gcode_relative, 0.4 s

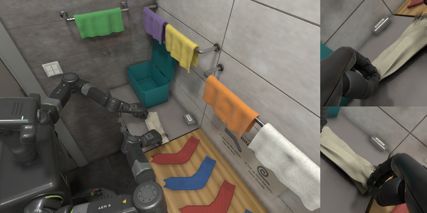R 529 44 881, 27 16 -95, 93 21 30, 0, tips 15 46 121, 21 57 125, 4 55 124, -13 51 121, -27 53 109. L 538 222 878, 31 -1 -95, -93 21 -30, 0, tips 15 -49 120, 20 -56 125, 5 -52 123, -12 -51 122, -28 -53 109. Base. Camera 310 -476 1755, 30 61 -73, 90 -44 0

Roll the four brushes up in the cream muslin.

G4 P0
